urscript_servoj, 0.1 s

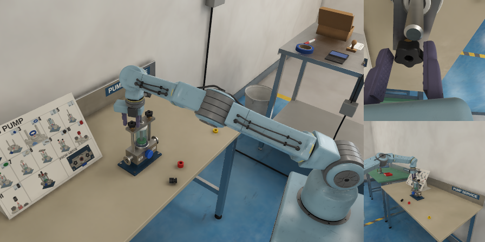R joints -16 69 -51 44 -102 -99 89, 756 11 1010, -2 0 -100, -97 -24 2, 38. Torso joints 595. Base. Camera 220 840 1752, 32 -74 -59, -90 -42 5
servoj([-0.2834, 1.2101, -0.8968, 0.7715, -1.7860, -1.7198, 1.5563])
rq_move(119)
set_torso([0.595])
set_base([0.000, 0.000, 0.0000])

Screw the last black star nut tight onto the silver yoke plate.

servoj([-0.2604, 1.2104, -0.8739, 0.7492, -1.8022, -1.7172, 1.1225])
